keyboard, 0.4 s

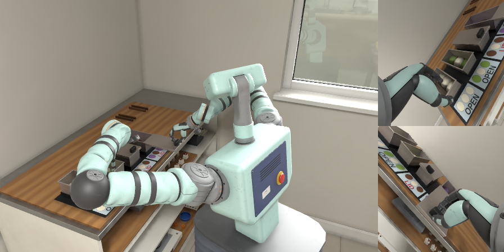R -60 741 1244, -17 98 5, -93 -18 31, 9, tips 13 29 104, 17 50 105, 4 50 104. L -299 665 946, 0 100 0, 76 0 -65, 26, tips 13 -13 105, 12 -65 105, 6 -37 62. Base. Camera 849, 0 47 88, 100 1 0

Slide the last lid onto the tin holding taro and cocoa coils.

R> a9 r1 w4 e1 x9 thumb -1 0 0 L> x1
